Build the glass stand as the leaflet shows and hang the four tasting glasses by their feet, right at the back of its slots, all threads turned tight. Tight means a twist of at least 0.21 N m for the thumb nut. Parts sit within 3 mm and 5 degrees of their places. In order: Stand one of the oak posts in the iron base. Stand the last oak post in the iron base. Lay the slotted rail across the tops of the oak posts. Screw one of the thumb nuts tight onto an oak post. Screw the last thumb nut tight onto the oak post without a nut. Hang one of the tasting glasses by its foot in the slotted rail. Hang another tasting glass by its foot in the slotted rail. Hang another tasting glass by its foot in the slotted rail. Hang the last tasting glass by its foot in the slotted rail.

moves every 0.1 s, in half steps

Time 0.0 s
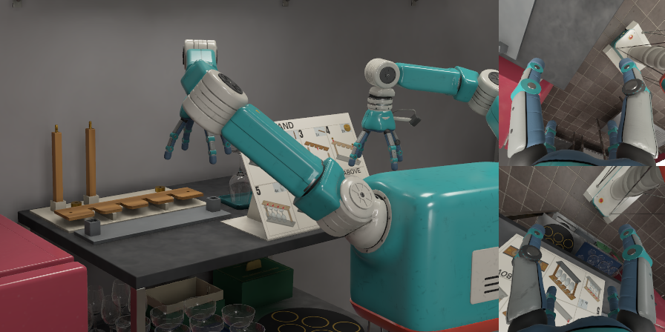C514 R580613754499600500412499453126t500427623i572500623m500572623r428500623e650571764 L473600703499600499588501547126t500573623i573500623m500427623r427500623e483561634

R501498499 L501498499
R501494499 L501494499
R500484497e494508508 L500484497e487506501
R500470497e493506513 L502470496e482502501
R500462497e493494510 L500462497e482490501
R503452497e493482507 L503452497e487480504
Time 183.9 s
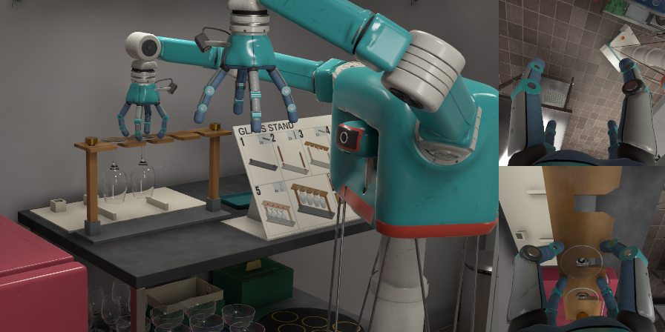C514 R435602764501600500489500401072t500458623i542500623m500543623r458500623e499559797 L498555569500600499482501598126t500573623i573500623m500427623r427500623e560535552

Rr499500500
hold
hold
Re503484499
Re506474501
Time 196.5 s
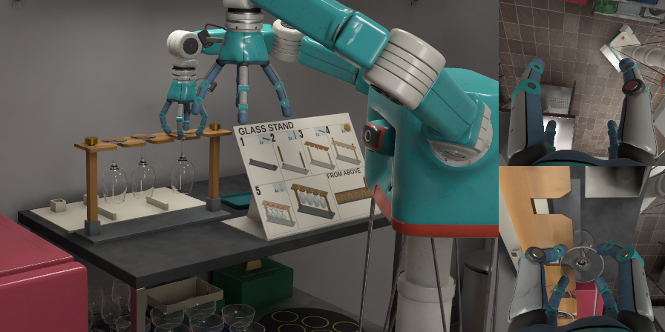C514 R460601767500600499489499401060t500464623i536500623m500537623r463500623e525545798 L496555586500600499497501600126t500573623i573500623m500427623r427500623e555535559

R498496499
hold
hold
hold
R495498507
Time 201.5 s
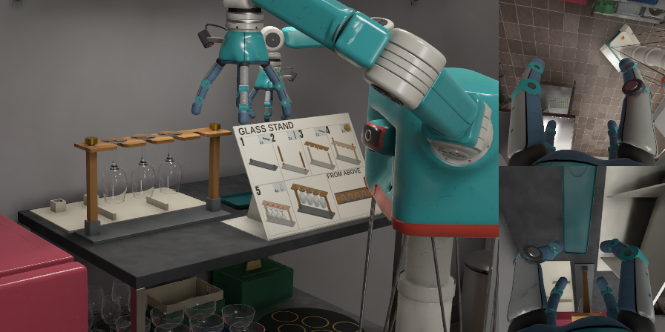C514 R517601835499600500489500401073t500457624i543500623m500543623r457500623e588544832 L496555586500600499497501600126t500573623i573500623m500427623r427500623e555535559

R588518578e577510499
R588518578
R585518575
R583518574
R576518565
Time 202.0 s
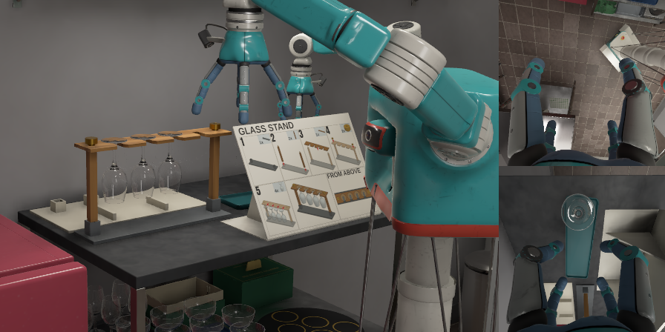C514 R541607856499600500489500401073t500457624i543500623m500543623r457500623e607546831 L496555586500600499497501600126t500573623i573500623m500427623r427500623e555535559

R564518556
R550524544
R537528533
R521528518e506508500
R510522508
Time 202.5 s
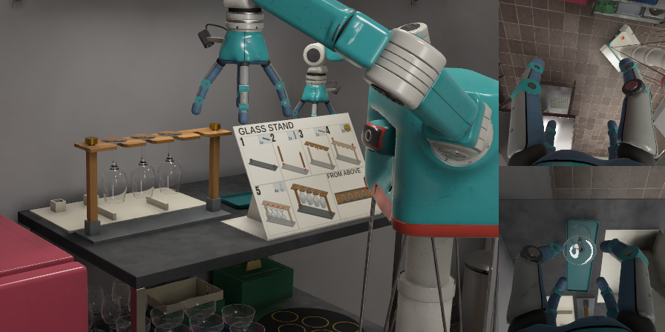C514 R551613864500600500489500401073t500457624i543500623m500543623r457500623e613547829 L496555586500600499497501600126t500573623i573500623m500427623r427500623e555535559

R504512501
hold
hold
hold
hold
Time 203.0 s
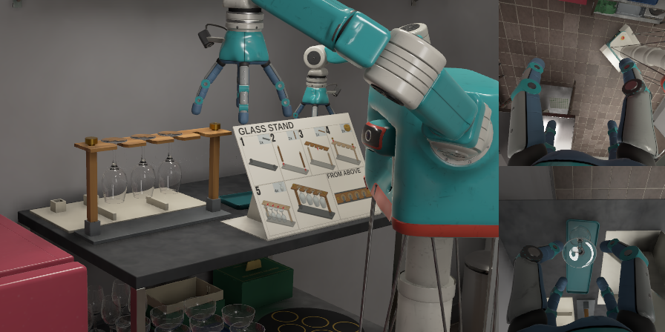C514 R551615865500600500489500401073t500457624i543500623m500543623r457500623e613547829 L496555586500600499497501600126t500573623i573500623m500427623r427500623e555535559

hold
R500498500
R498498499
hold
hold
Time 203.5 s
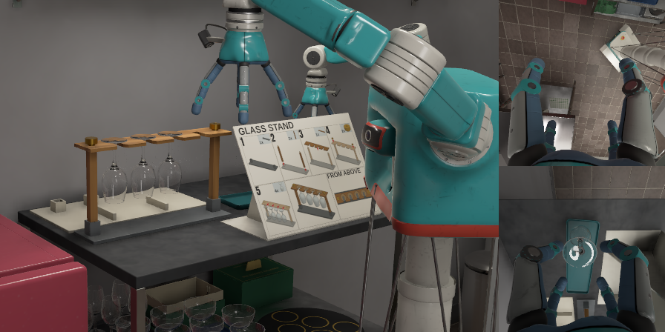C514 R551615865500600500489500401073t500457624i543500623m500543623r457500623e612547829 L496555586500600499497501600126t500573623i573500623m500427623r427500623e555535559

hold
R501508503
R500520506
R500530506
R500532504
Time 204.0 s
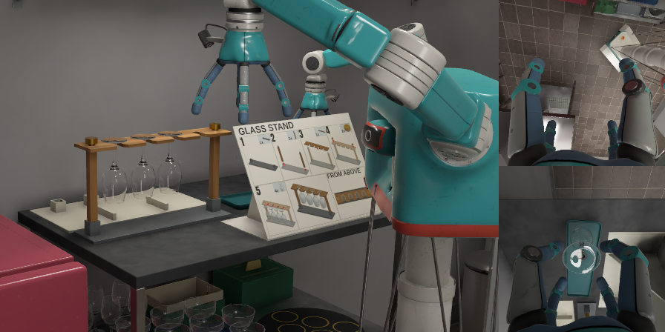C514 R550619865500600500489500401073t500457624i543500623m500543623r457500623e611547830 L496555586500600499497501600126t500573623i573500623m500427623r427500623e555535559

R502526501
R500518500
R500508500
hold
hold
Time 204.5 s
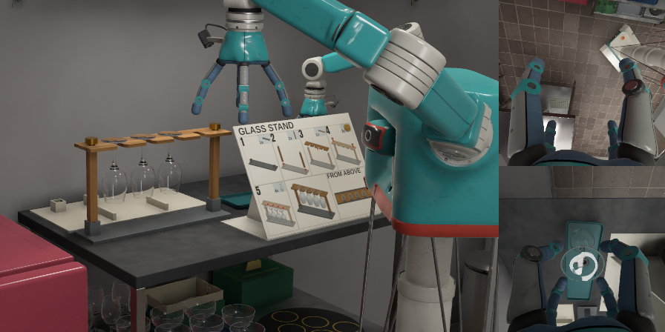C514 R550624866500600500489500401073t500457624i543500623m500543623r457500623e609548830 L496555586500600499497501600126t500573623i573500623m500427623r427500623e555535559

Rt500509500i492500500m500492500r508500500
Rt500502500i497500500m500497500r503500500
Rt500504499i494500499m500494499r506500499
Rt500506500i495500500m500495500r505500500
Rt500506500i495500500m500495500
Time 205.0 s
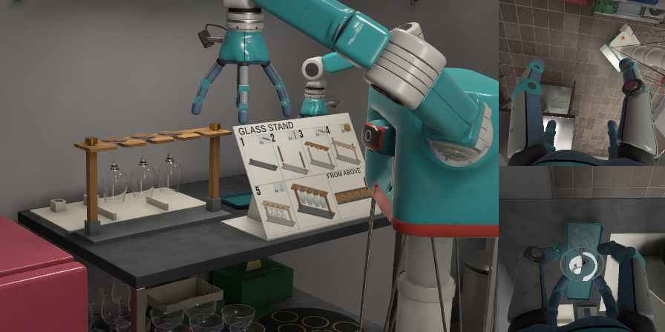C514 R550624866500600500489500401061t500463623i538500623m500538623r463500623e609548830 L496555586500600499497501600126t500573623i573500623m500427623r427500623e555535559

Rt500502500i501500500m500500501r499500500
Rt500502499i494500499m500494499r505500499
hold
Rt500504499i493500499m500492498r507500499
hold
Rm500494499
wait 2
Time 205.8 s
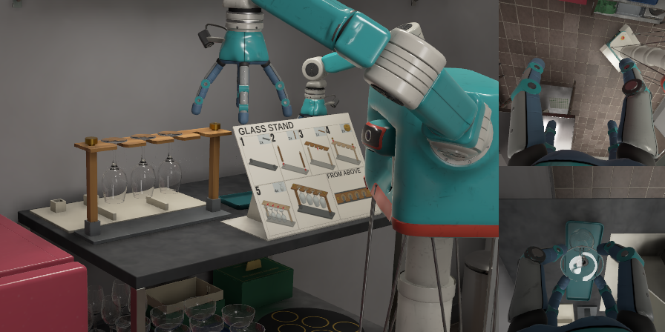C514 R550624866500600500489500401060t500463623i537500623m500537623r463500623e609548830 L496555586500600499497501600126t500573623i573500623m500427623r427500623e555535559

R500484500
R499470497
R493464491
R482466480
R467468468
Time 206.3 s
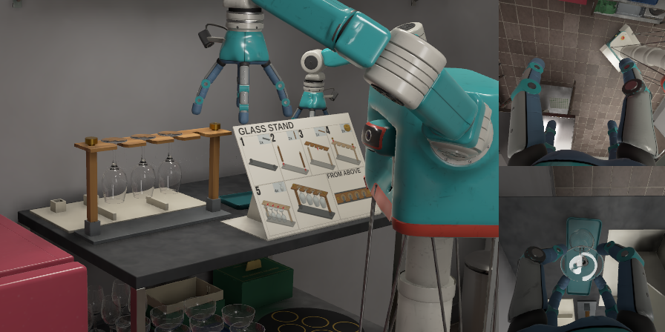C514 R548618864500600500489500401060t500463623i537500623m500537623r463500623e610547830 L496555586500600499497501600126t500573623i573500623m500427623r427500623e555535559

R453468459
R447468453
R446468450
R448468451
R449468449
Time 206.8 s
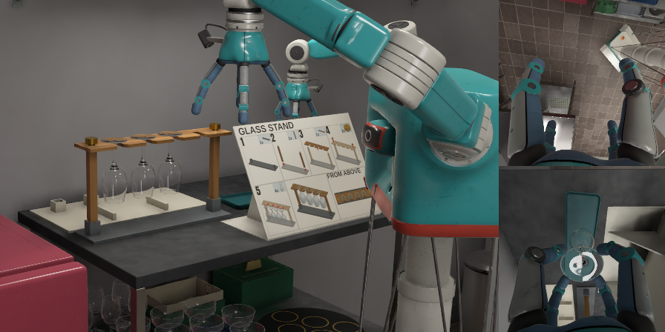C514 R535610851500600500489500401060t500463623i537500623m500537623r463500623e603546831 L496555586500600499497501600126t500573623i573500623m500427623r427500623e555535559

R449468447
R453470444
R457474439
R463476433
R466478432
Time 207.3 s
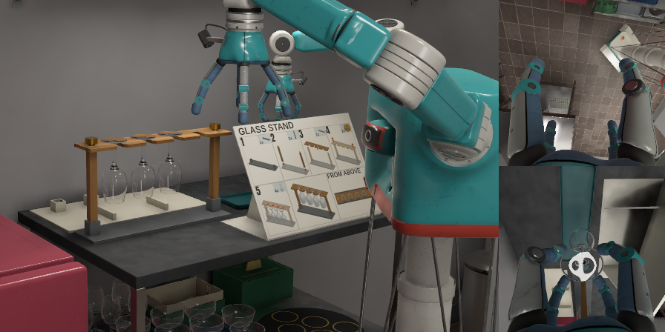C514 R522603835500600500489500401060t500463623i537500623m500537623r463500623e594545832 L496555586500600499497501600126t500573623i573500623m500427623r427500623e555535559

R468478432
R468478432498500499500
R468478431
R468480431
R466478430
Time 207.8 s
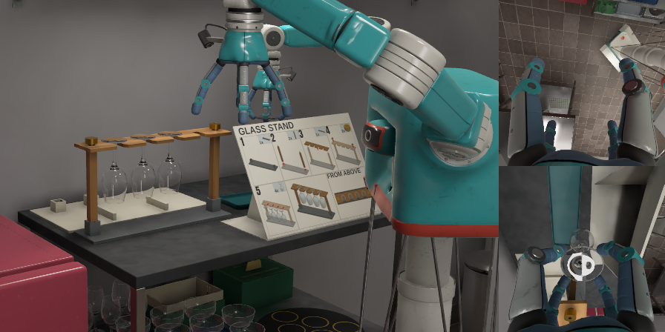C514 R513598817500600499489500401060t500463623i537500623m500537623r463500623e583544832 L496555586500600499497501600126t500573623i573500623m500427623r427500623e555535559

R466480432
R462482435
R457484437e438488483
R452488439e434484477
R447492442
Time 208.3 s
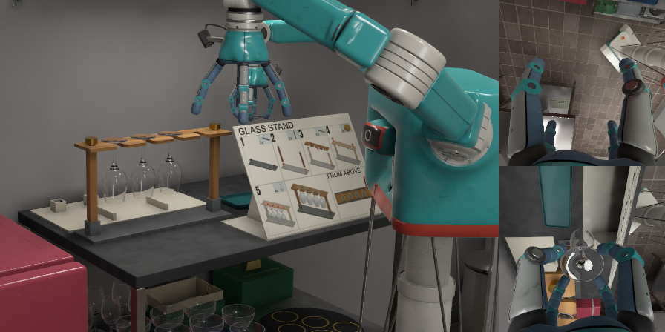C514 R501594799500600499489499401060t500463623i537500623m500537623r463500623e567541828 L496555586500600499497501600126t500573623i573500623m500427623r427500623e555535559

R446496446
R442498449
R441500452
R442506455502500501500
R447510459
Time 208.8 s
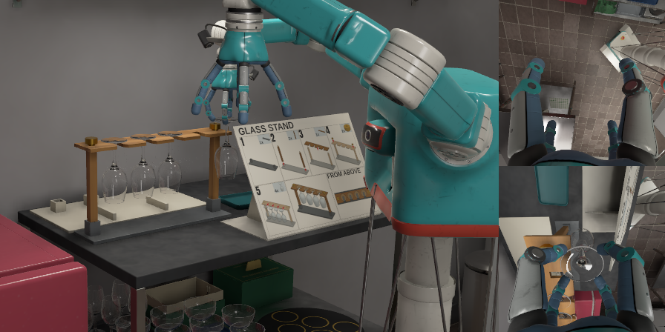C514 R485595785500600500489500401060t500463623i537500623m500537623r463500623e549541819 L496555586500600499497501600126t500573623i573500623m500427623r427500623e555535559

R457516467
R467518475
R477516483
R485512488e484498486
Re494496493
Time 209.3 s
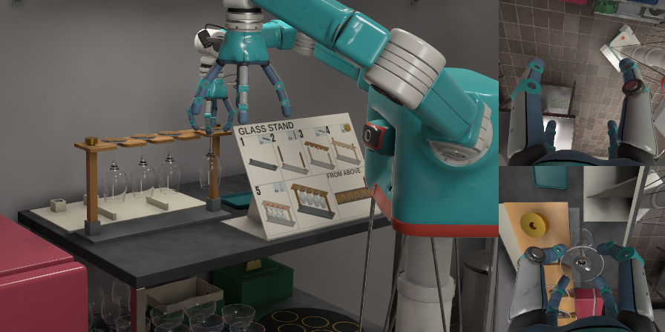C514 R476600779500600500489500401060t500463623i537500623m500537623r463500623e540543813 L496555586500600499497501600126t500573623i573500623m500427623r427500623e555535559

R501498498
hold
hold
hold
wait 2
R504496501
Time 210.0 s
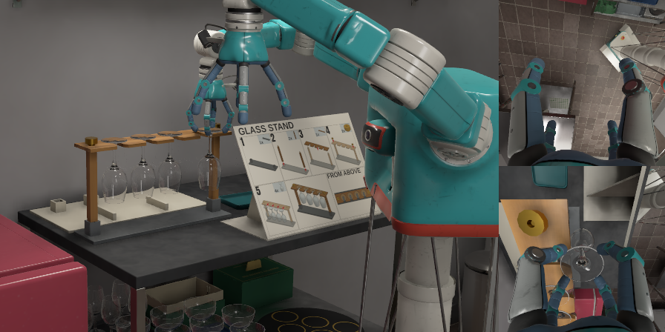C514 R476600779500600500489500401060t500463623i537500623m500537623r463500623e539542813 L496555586500600499497501600126t500573623i573500623m500427623r427500623e555535559

R504494501
hold
hold
hold
R495498509
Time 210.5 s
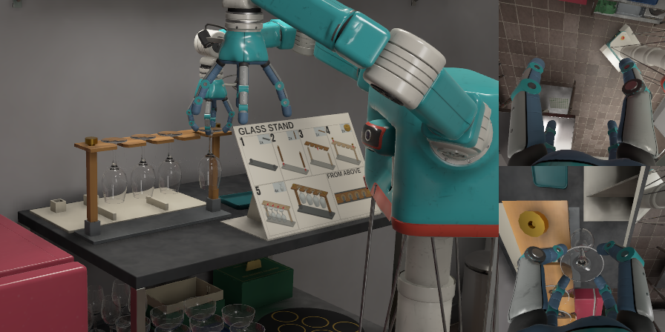C514 R476600779500600500489500401060t500463623i537500623m500537623r463500623e540542813 L496555586500600499497501600126t500573623i573500623m500427623r427500623e555535559

R485498518
R475500527
R470502534
R472502534
R478502530
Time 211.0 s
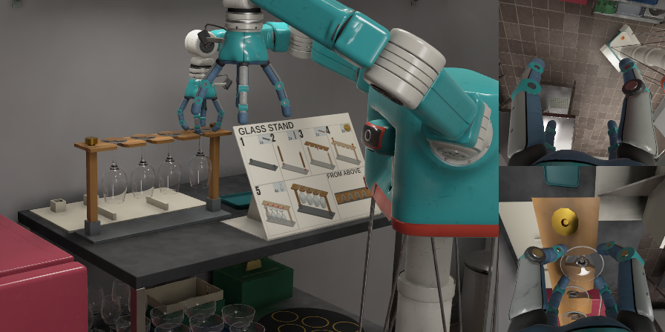C514 R469601787500600500489500401060t500463623i537500623m500537623r463500623e537544812 L496555586500600499497501600126t500573623i573500623m500427623r427500623e555535559

R485500522
R490502515
R495500507
hold
R502496501
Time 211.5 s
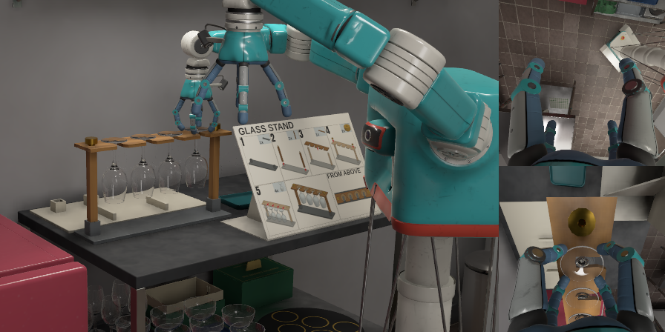C514 R467602790500600500489500401060t500463623i537500623m500537623r463500623e536546811 L496555586500600499497501600126t500573623i573500623m500427623r427500623e555535559

hold
Rt500503499i496501499m500495499r504501499
Rt500501500i498500500m500498500r501500500
Rt500499500i501500500m500501500r499500500
Rt500498500i502500500m500502500r498500500
Rt500496500i504500500m500503500r497500500
Rt500495500i505500500m500505500r495500500
hold
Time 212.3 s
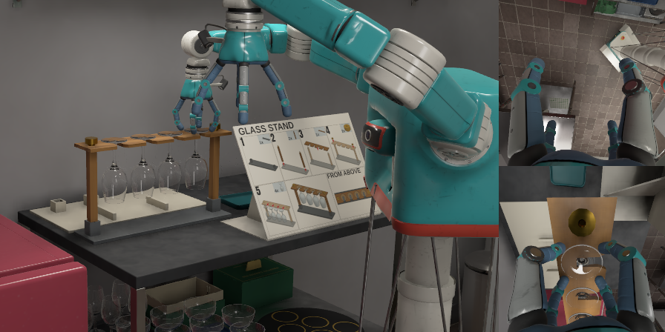C514 R467602790500600500489500401067t500459623i540500623m500540623r460500623e536546811 L496555586500600499497501600126t500573623i573500623m500427623r427500623e555535559

hold
hold
hold
hold
hold
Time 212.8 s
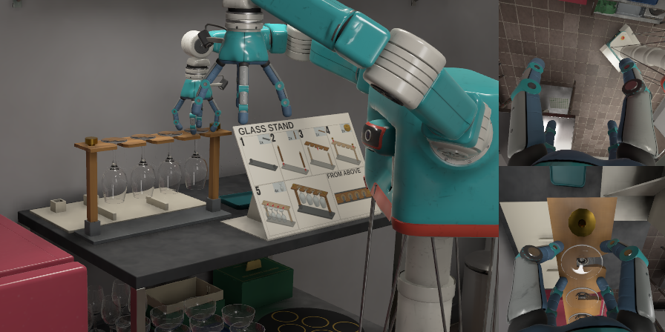C514 R467602790500600500489500401072t500457623i543500623m500543623r457500623e536546811 L496555586500600499497501600126t500573623i573500623m500427623r427500623e555535559

hold
R503482499t500496500i504500500m500504500r496500500
R503466499t500491500i509500500m500509500r491500500
R510460497
R519462494
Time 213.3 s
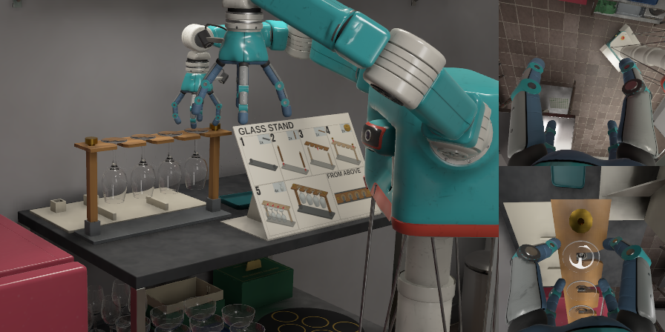C514 R467597789500600500489500401085t500450623i549500623m500549624r451500623e537544811 L496555586500600499497501600126t500573623i573500623m500427623r427500623e555535559

R535464487
R551466478e534476519
R568464472e541472522
R578462467
R575464470
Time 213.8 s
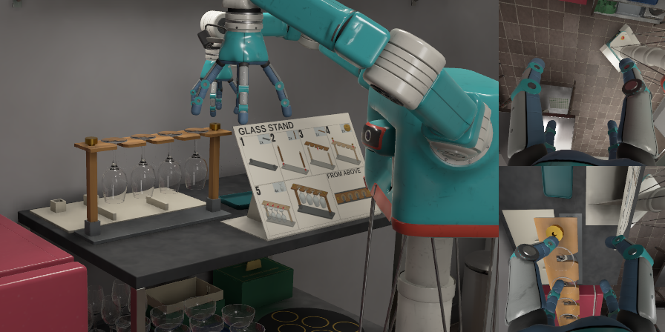C514 R482588783500600500489500401090t500448623i552500623m500551623r449500623e546538816 L496555586500600499497501600126t500573623i573500623m500427623r427500623e555535559

R566466473
R556470476
R546476481
R533482487
R524488492
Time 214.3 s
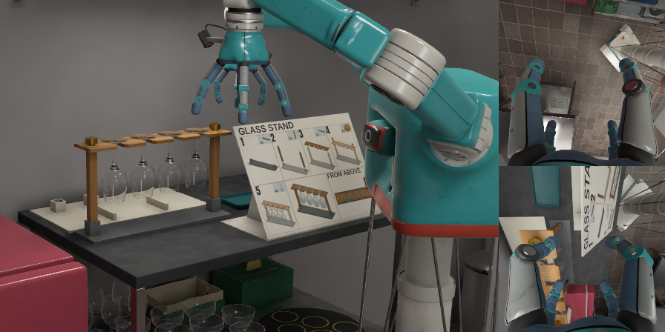C514 R495581778500600500489500401090t500448623i552500623m500551623r449500623e553536820 L496555586500600499497501600126t500573623i573500623m500427623r427500623e554535559

R513492494
hold
hold
R502498501
hold
hold
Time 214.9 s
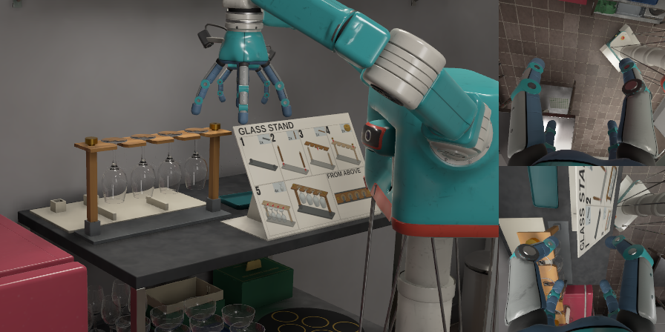C514 R497581777500600500489500401090t500448623i552500623m500551623r449500623e554535820 L496555586500600499497501600126t500573623i573500623m500427623r427500623e555535559

B501500501
B505500511
B512500526
R496500499 L499500497 B518501539
L497500497 B518501540
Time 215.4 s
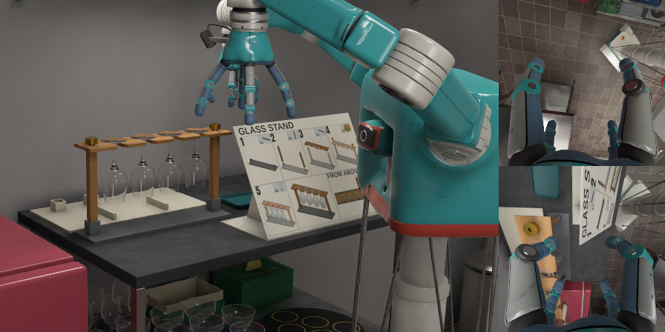C514 R487581771500600500495500400090t500448623i552500623m500551623r449500623e542535817 L498555580500600499491501600126t500573623i573500623m500427623r427500623e558535556

B511502526
R505496503
L511492505
hold
hold
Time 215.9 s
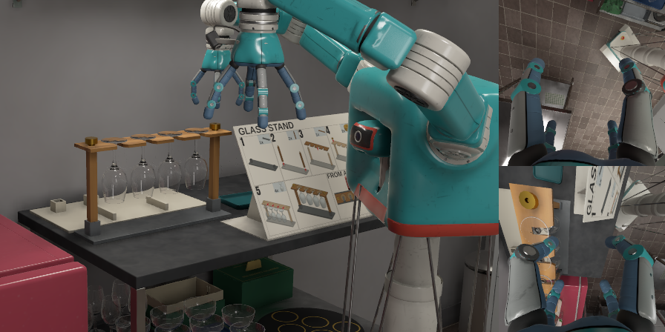C514 R480580765500600500500500400090t500448623i552500623m500552623r449500623e532535814 L501555575500600499486501599126t500573623i573500623m500427623r427500623e562535555

hold
hold
hold
R506496501 L506496501
hold
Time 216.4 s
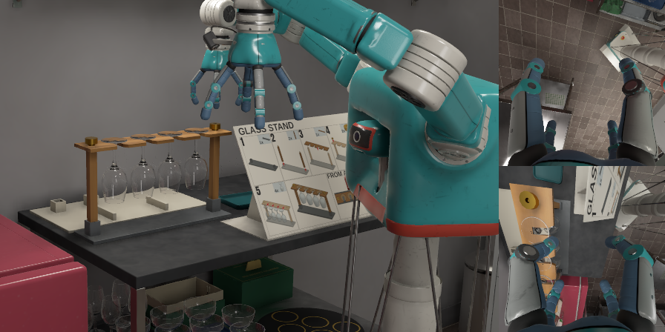C514 R480581766500600500500500400090t500448623i552500623m500552623r449500623e532535814 L500555575500600499486501599126t500573623i573500623m500427623r427500623e561535555

hold
R484504501500502500500t500506500i495500500m500496500r505500500 B500500500
R464510500
R436520497500504500500m500496500r505500500
R416528498500506500500i495500500m500496500r505500500
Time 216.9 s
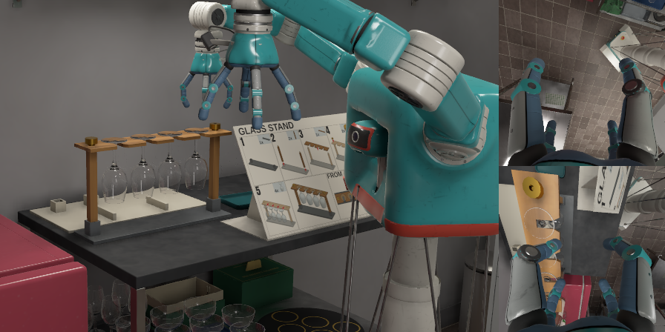C514 R472583765500600500498500400081t500454623i548500623m500548623r453500623e527537811 L499555575500600499486501599126t500573623i573500623m500427623r427500623e560535555

R403534498500506500500t500501500i496500500m500496500
R395536499502506501500t500503500m500496500e436520441
R400534499501506503500t500504500i495500500m500495500r506500500e439522438
R411528498501506503500t500502500i499500500m500498500r501500500e445522437
R427524499501506503500t500503499i494500499m500494499r506500499
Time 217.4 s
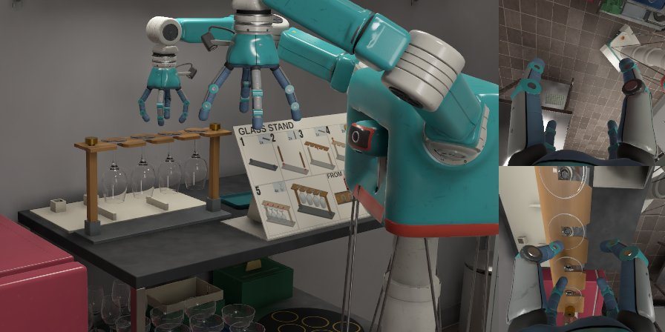C514 R446593765501600500492500400072t500457623i542500623m500543623r458500623e511543796 L500555575500600499486501599126t500573623i573500623m500427623r427500623e561535555

R440518499499506502500t500499500i501500500m500500499r498500500
R458512499t500499500m500501500r498500500
R471506499
R487500500502502501500
R497498501
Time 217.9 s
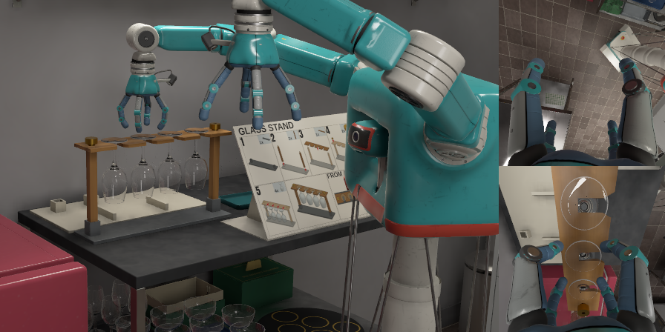C514 R435597765501600500489500401073t500457623i543500623m500543623r457500623e504547785 L500555575500600499486501599126t500573623i573500623m500427623r427500623e561535555

hold
hold
hold
R503504499
R504510497
R504516496
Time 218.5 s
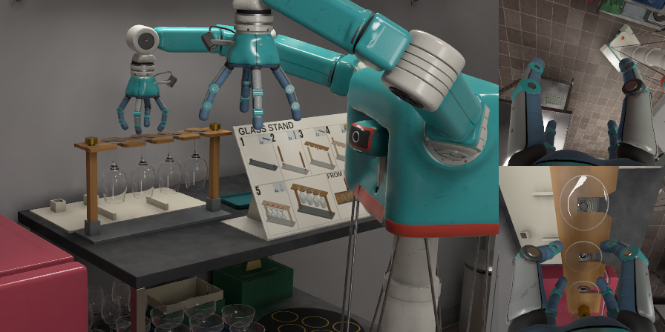C514 R435598765501600500489500401073t500457623i543500623m500543623r457500623e504548785 L500555575500600499486501599126t500573623i573500623m500427623r427500623e561535555

R504516497
R503514499
R503510499
hold
R502500501
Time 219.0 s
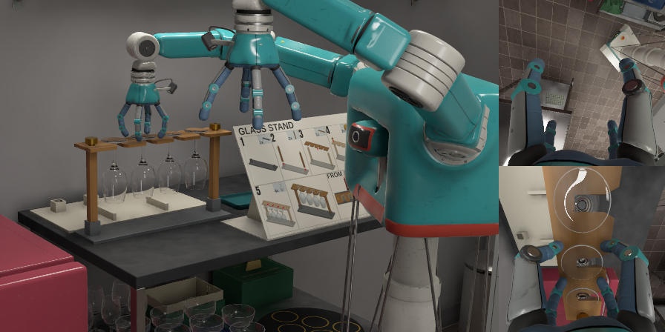C514 R435602764501600500489500401073t500457623i543500623m500543623r457500623e504549786 L500555575500600499486501599126t500573623i573500623m500427623r427500623e561535555

Rt500504500i497500500m500496500r503500500
Ri494500499m500494499r506500499
Rt500503500i497500500m500497500r503500500
R503496499t500504499i495500499m500495499r505500499
Rt500501500i500500501m500501501r500500501
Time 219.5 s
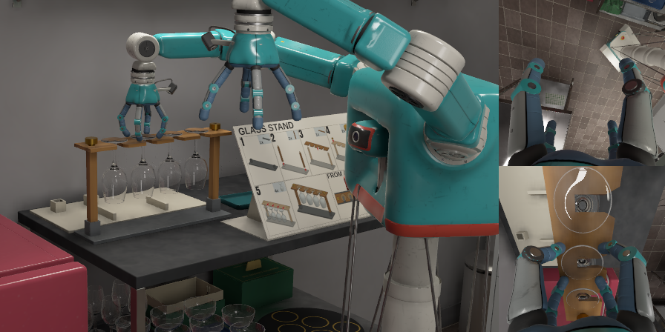C514 R435602764501600500489500401066t500460623i539500623m500539623r461500623e504550786 L500555575500600499486501599126t500573623i573500623m500427623r427500623e561535555

R501496498t500499500i501500500m500501500
R499496497t500499500
R497496496t500499500i501500500r499500500
R497496496
hold
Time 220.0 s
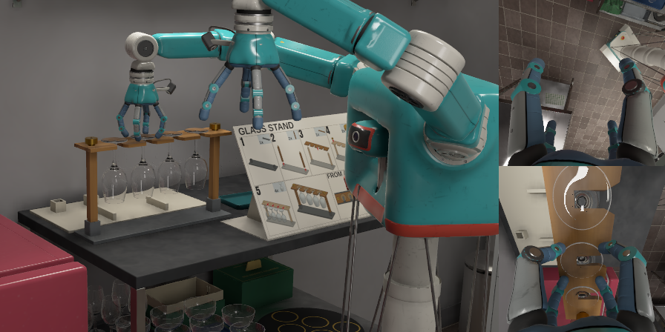C514 R434602763501600500489500401066t500460623i540500623m500540623r460500623e503550785 L500555575500600499486501599126t500573623i573500623m500427623r427500623e561535555

R503498499t500496500i503500500m500503500r496500500
R505498503
R506498505t500497500i503500500m500503500r497500500
hold
R504496500
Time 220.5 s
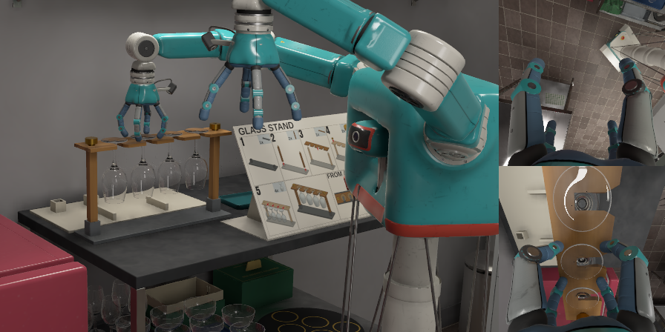C514 R435602764501600500489500401072t500457623i542500623m500543623r457500623e504550786 L500555575500600499486501599126t500573623i573500623m500427623r427500623e561535555

hold
hold
hold
R502498501t500502500i497500500m500497500r503500500
Rt500504500i494500500m500494500r506500500
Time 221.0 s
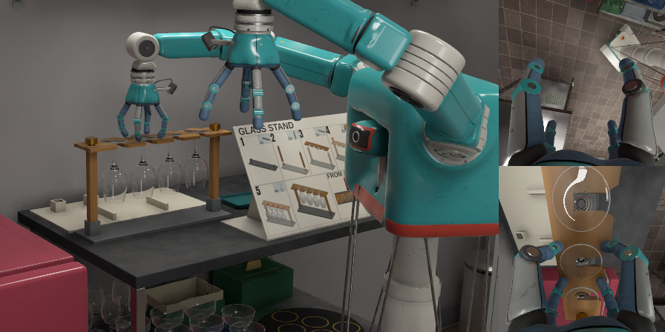C514 R435602764501600500489500401072t500457623i543500623m500543623r457500623e504550786 L500555575500600499486501599126t500573623i573500623m500427623r427500623e561535555

Rt500502500i498500500m500498500r502500500
Rt500504499i495500499m500495499r505500499
Rt500501500i501500500m500501500r499500500
R499496497i501500500m500501500
R497496496
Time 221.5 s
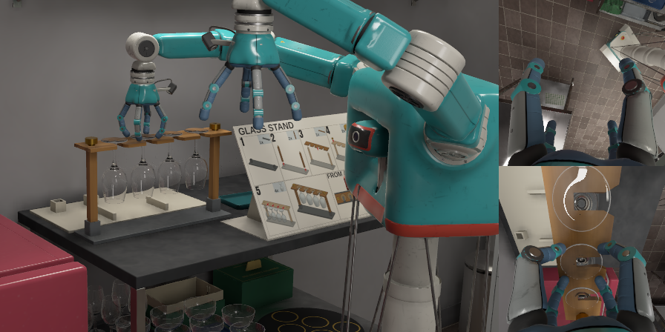C514 R435602764501600500489500401065t500461623i539500623m500539623r461500623e503550785 L500555575500600499486501599126t500573623i573500623m500427623r427500623e561535555

R498496495r499500500
R499496497
hold
hold
hold
